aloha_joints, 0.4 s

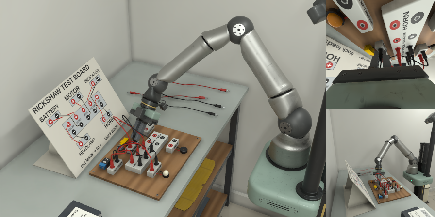R joints 23 40 41 103 17 31 -81, 586 200 59, 16 58 -80, -97 26 0, 10. Torso joints 440. Camera -100 1265 1048, 39 -73 -56, -89 -46 -2
[0.394, 0.693, 0.720, 1.795, 0.294, 0.533, -1.405, 0.09, 0.440]

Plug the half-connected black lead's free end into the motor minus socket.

[0.399, 0.689, 0.723, 1.796, 0.295, 0.538, -1.406, 0.22, 0.440]
